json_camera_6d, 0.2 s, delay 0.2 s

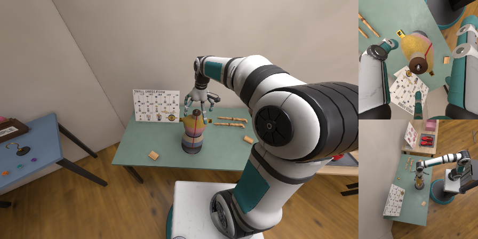R 103 -61 690, 0 66 75, -100 -4 3, 141, tips 0 -76 147, 111 -36 131, 47 64 147, -47 65 147, -113 -37 129. Base. Camera 897, 0 -66 -76
{"arm": {"position": [0.103, -0.061, 0.690], "rotation": [-0.055, 0.753, -0.656, -0.998, -0.044, 0.034], "gripper": 0.141, "thumb": [0.000, -0.076, 0.147], "index": [0.111, -0.036, 0.131], "middle": [0.047, 0.064, 0.147], "ring": [-0.047, 0.065, 0.147], "little": [-0.113, -0.037, 0.129]}, "base": [0.000, 0.000, 0.000]}

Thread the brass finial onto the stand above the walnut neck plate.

{"arm": {"position": [0.109, -0.123, 0.705], "rotation": [0.091, 0.766, -0.636, -0.996, 0.062, -0.067], "gripper": 0.115, "thumb": [0.000, -0.068, 0.146], "index": [0.113, -0.036, 0.129], "middle": [0.036, 0.050, 0.147], "ring": [-0.037, 0.050, 0.146], "little": [-0.112, -0.036, 0.130]}, "base": [0.000, 0.000, 0.000]}
